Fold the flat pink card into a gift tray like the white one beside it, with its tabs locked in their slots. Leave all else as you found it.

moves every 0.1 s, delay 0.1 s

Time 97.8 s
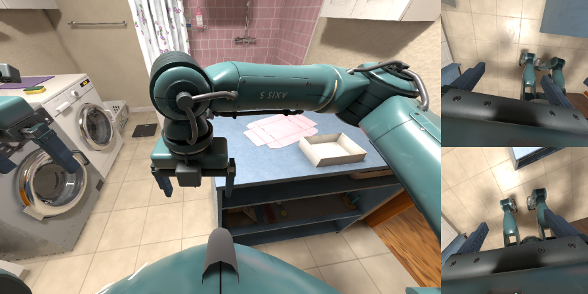C542 R490571293500600501600500500110e562527311 L419556295500600500600500499110e373510236 E500542

B502519480
B503520478
B503522476
B503523475
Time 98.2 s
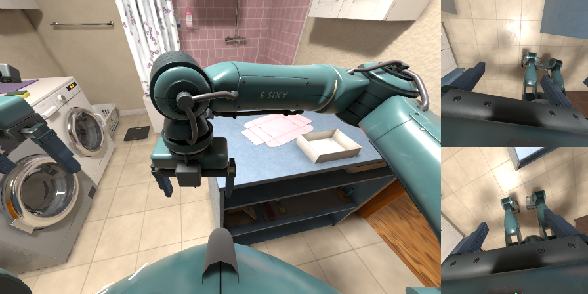C542 R490571293500600500600500500110e562527311 L419556295500600500600500499110e372510237 E500542

B503525474
B503526472
B504528470
B504529469
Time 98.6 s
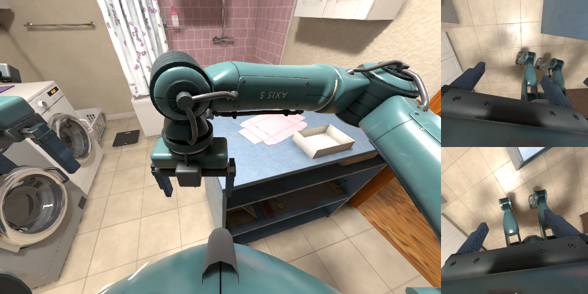C542 R490571293500600501600500500110e562527312 L419556295500600500600500499110e374510236 E500542

B504530468
B504531467
B504532465
B504533464
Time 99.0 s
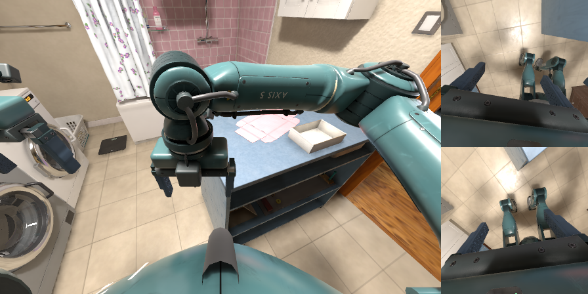C542 R490571293500600501600500500110e562527311 L419556295500600500600500499110e372510237 E500542

B505535463
B505536463
B505536462
B505536460
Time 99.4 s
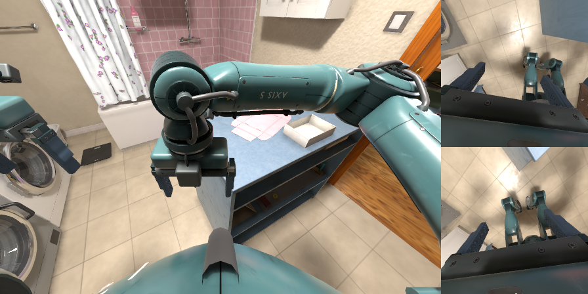C542 R490571293500600500600500500110e563527312 L419556295500600500600500499110e374510235 E500542

B505537459
B506538459
B506539459
B505539458
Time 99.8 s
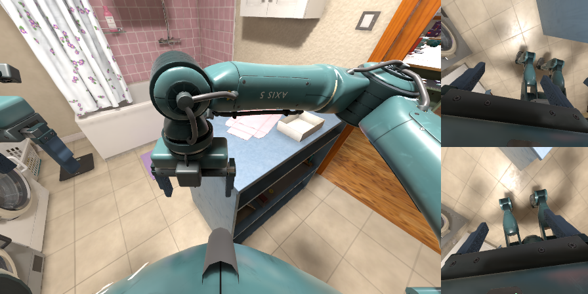C542 R490571293500600501600500500110e563528312 L419556295500600500600500499110e374510235 E500542

B505539458
B506540458
B506540457
B506540457
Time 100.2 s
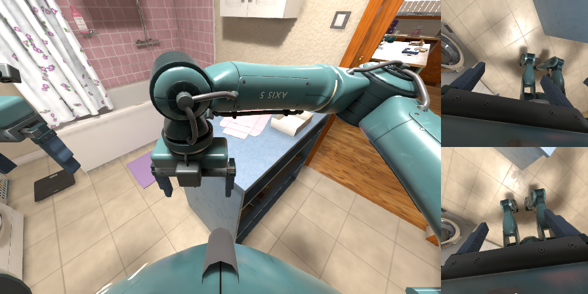C542 R490571293500600501600500500110e563527312 L419556295500600500600500499110e374510235 E500542

B506540457
B506540457
B505540457
B505540457
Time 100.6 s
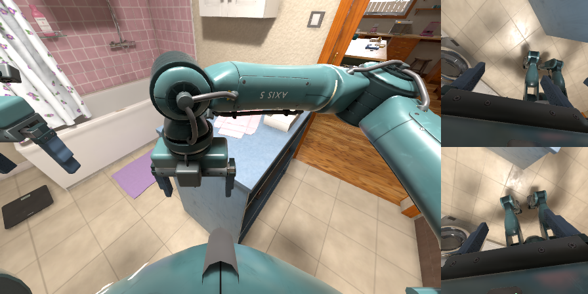C542 R490571293500600500600500500110e563527312 L419556295500600500600500499110e374510235 E500542

B506540457
B506540458
B505539458
B505538459
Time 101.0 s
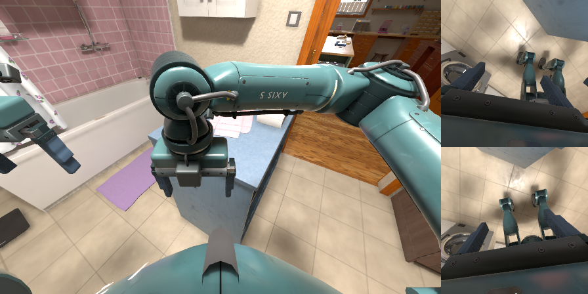C542 R490571293500600500600500500110e563527312 L419556295500600500600500499110e374510235 E500542

B505538460
B505537460
B505536461
B505536462
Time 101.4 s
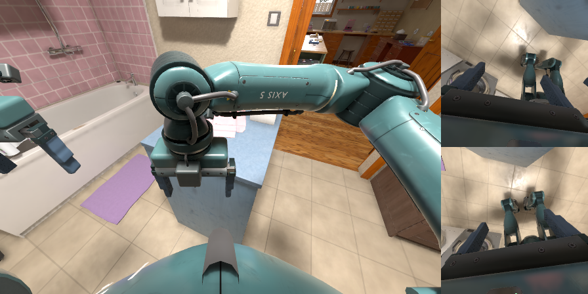C542 R490571293500600501600500500110e563527312 L419556295500600500600500499110e374510235 E500542

B505535463
B505534463
B505533464
B504532466
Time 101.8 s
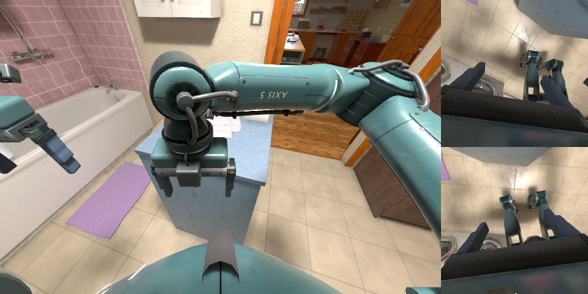C542 R490571293500600501600500500110e563527312 L419556295500600500600500499110e374510235 E500542

B504531467
B504529468
B504528470
B503527472
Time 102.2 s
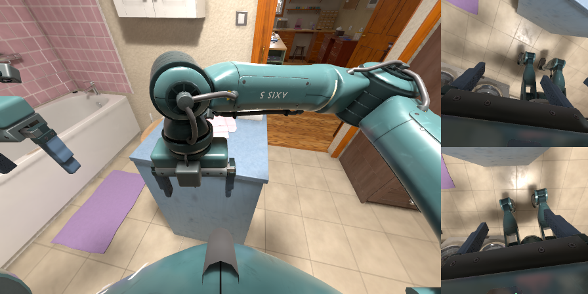C542 R490571293500600500600500500110e563527311 L419556295500600500600500499110e374510236 E500542

B503526473
B503524474
B503523475
B503521477
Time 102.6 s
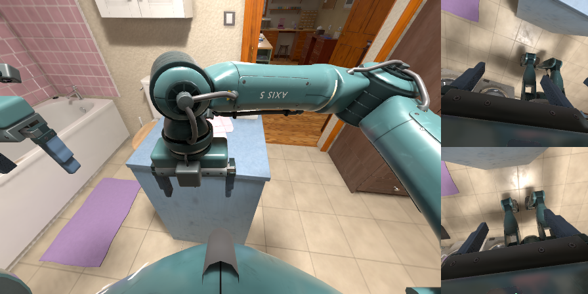C542 R490571293500600500600500500110e562527311 L419556295500600500600500499110e373510236 E500542

B503520479
B502518481
B502516482
B502515484
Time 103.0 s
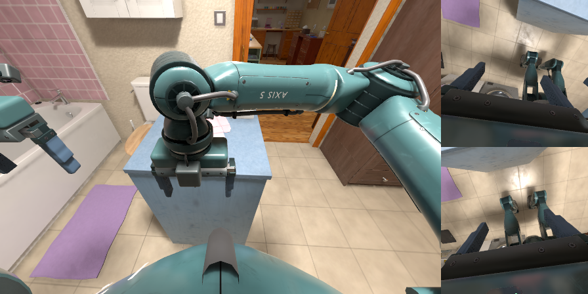C542 R490571293500600500600500500110e562527311 L419556295500600500600500499110e373510236 E500542

B501513486
B501512488
B501510489
B501508491
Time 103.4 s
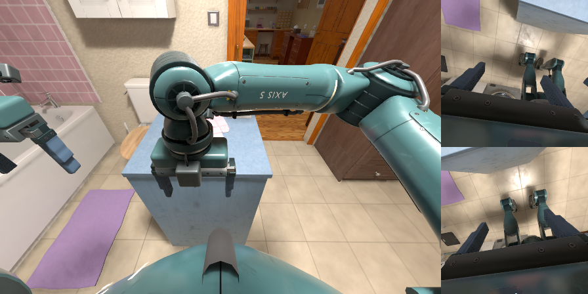C542 R490571293500600501600500500110e562528311 L419556295500600500600500499110e373510237 E500542

B501506493
B501504496
B500503497
hold
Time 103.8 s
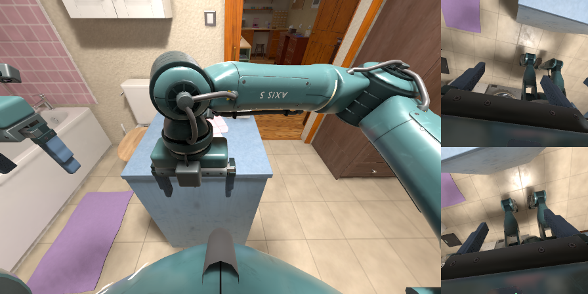C542 R490571293500600500600500500110e562527311 L419556295500600500600500499110e372510237 E500542

hold
hold
hold
B500502500
B500506500
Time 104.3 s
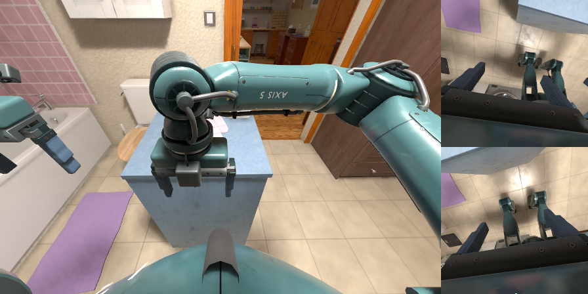C542 R490571293500600500600500500110e562527311 L419556295500600500600500499110e372510237 E500542

B499511500
B499517501
B499522501
B499526501
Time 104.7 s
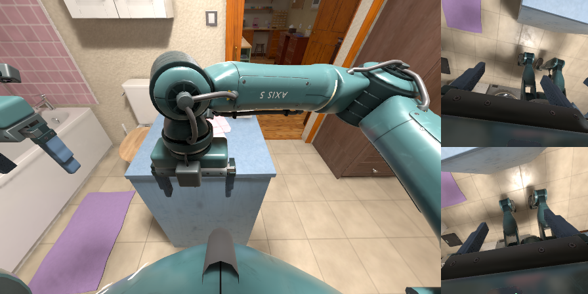C542 R490571293500600501600500500110e562527311 L419556295500600500600500500110e372510237 E500542

B499530501
B499532501
B498534501
B498535501
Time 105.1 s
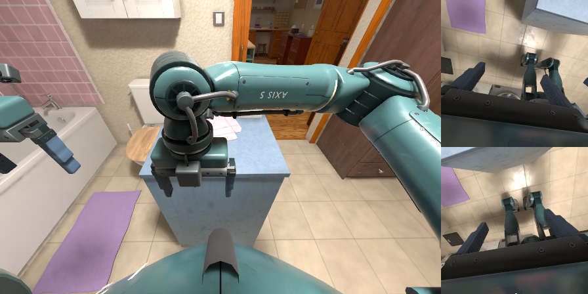C542 R490571293500600501600500500110e562527311 L419556295500600500600500499110e372510237 E500542

B498536501
B499535501
B499533501
B499530501
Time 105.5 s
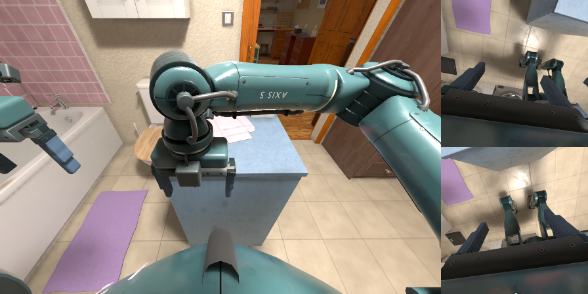C542 R490571293500600501600500500110e562527311 L419556295500600500600500499110e372510237 E500542

B499527501
B499523501
B499518500
B499513500
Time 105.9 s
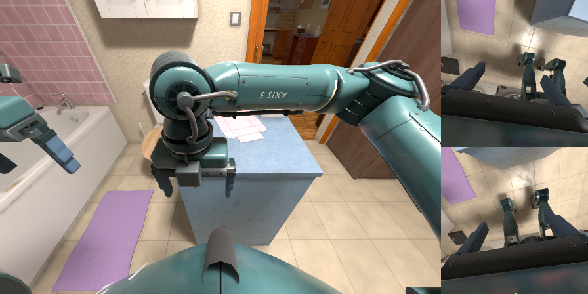C542 R490571293500600500600500500110e562527311 L419556295501600500600499499110e372510237 E500542

B499508500
hold
hold
hold
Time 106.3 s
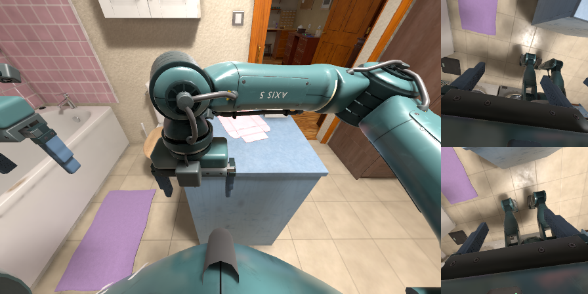C542 R490571293500600501600500500110e562527311 L419556295501600500600499499110e372510237 E500542

hold
hold
R501501502500500500460 L500504500501500497460
R502501505501500500460 L500507500502500495460e493517495
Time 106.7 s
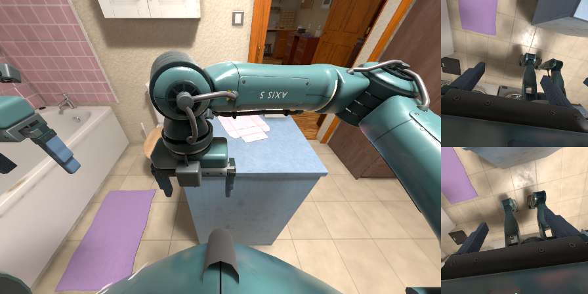C542 R490571293500600501600500500110e562527311 L419556295500600500600500499110e372510237 E500542

R502501506501500500460 L499508500503499494460e493520493
R502501506501499500460 L500508500503499494466e493522494
R502502506501499500460 L499509499502500494500e492528496
R502502506501500500460 L499509499502500494500e492534499
